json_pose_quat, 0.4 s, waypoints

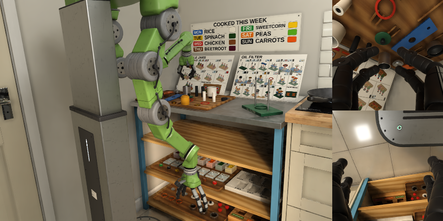R 208 -180 515, 0 0 -100, 0 100 0, 126, tips 18 -74 147, 18 74 147, -18 74 147, -18 -74 147. L 626 248 1025, 27 32 -91, -77 64 0, 28, tips 18 22 147, 18 -22 147, -18 -22 147, -18 22 147. Base. Camera -561 -964 1247, 62 75 -25, 76 -65 -6
{"right": {"position": [0.208, -0.180, 0.515], "rotation": [0.002, 0.000, 1.000, -0.002], "gripper": 0.126, "thumb": [0.018, -0.074, 0.147], "index": [0.018, 0.074, 0.147], "middle": [-0.018, 0.074, 0.147], "ring": [-0.018, -0.074, 0.147]}, "left": {"position": [0.626, 0.248, 1.025], "rotation": [0.198, -0.414, 0.884, 0.090], "gripper": 0.028, "thumb": [0.018, 0.022, 0.147], "index": [0.018, -0.022, 0.147], "middle": [-0.018, -0.022, 0.147], "ring": [-0.018, 0.022, 0.147]}, "base": [0.000, 0.000, 0.000]}

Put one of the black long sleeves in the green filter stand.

{"right": {"position": [0.211, -0.181, 0.514], "rotation": [0.000, 0.000, 1.000, -0.001]}, "left": {"position": [0.631, 0.246, 1.023], "rotation": [0.196, -0.414, 0.884, 0.092], "thumb": [0.018, 0.022, 0.146]}, "base": [0.075, -0.031, 0.073]}
